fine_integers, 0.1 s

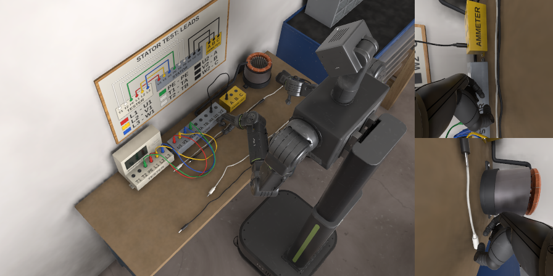R 427 -347 869, 7 -68 -73, 99 10 0, 8, tips 14 25 90, 15 54 92, 6 36 62, -8 34 55, -18 33 48. L 462 76 874, 29 63 -72, -91 41 0, 8, tips 15 -24 90, 15 -54 92, 5 -37 62, -8 -34 56, -18 -33 50. Base. Camera -181 824 2383, 37 -38 -85, -72 -70 1
42664,-34652,86939,16730,18563,-6668,808,1416,2453,9020,1458,5422,9209,556,3619,6210,-840,3438,5454,-1823,3332,4815,46165,7592,87415,-13252,20578,5283,850,1483,-2437,9041,1452,-5411,9201,536,-3683,6203,-846,-3397,5560,-1812,-3268,5027,0,0,0

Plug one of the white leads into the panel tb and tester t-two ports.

42735,-34630,87551,16739,18550,-6682,803,1412,2460,9018,1458,5419,9203,554,3614,6214,-841,3439,5495,-1822,3332,4914,46161,7585,87416,-13253,20581,5283,854,1518,-2443,9043,1442,-5384,9197,534,-3693,6199,-851,-3366,5521,-1772,-3314,4990,0,-2,-1
